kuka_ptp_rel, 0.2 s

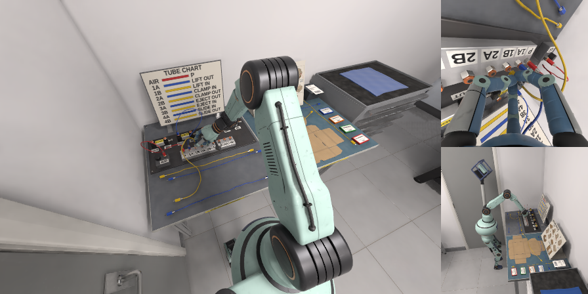R joints 4 45 100 71 48 -138, 552 136 75, 18 69 -70, 17 68 71, 0, tips 0 -3 139, 10 2 143, -10 2 143. Torso joints 315. Base. Head -20 53. Camera 38 185 709, 56 -21 -80, -34 -94 0

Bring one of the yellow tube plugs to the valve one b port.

PTP_REL {A1 -0.03, A2 0.62, A3 -0.18, A4 0.38, A5 -0.16, A6 -0.54}
GRIP(26.5)
